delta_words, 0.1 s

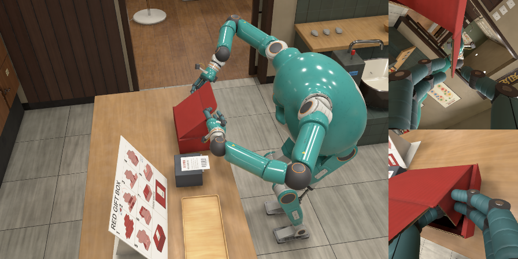R -37 1080 1501, -58 62 -53, -38 37 85, 0, tips 0 -10 143, 12 5 140, -12 8 145. L 42 1011 1279, -5 9 99, -69 -72 3, 21, tips 0 20 144, 12 -19 146, -12 -18 146. Base. Camera 1218, -3 65 76, 100 4 0

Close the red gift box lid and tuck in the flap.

R down 4 near 1 ccw 1 tipright 1t500525484i500475483m500495499 L left 1 down 1 away 11 tipright 2 close 3t500498502i500501501m500501501 B500500500
